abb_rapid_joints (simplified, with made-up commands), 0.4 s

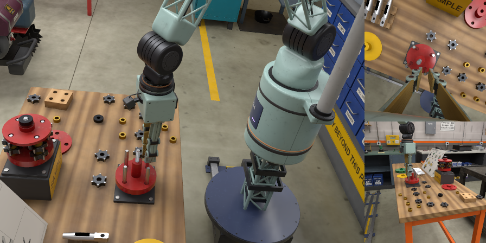R joints -37 36 115 0 29 22, 575 417 112, 0 0 -100, 26 -96 0, 23. Torso joints 164. Camera 615 1255 924, -11 -77 -63, -99 4 13
MoveAbsJ [-37.3,36.2,115.0,0.3,28.8,21.9], v10, fine, tool0;
g_MoveTo 22.6;
Set_torso [164.4];

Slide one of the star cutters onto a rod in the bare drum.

MoveAbsJ [-36.4,33.1,115.1,0.2,31.7,23.5], v100, fine, tool0;
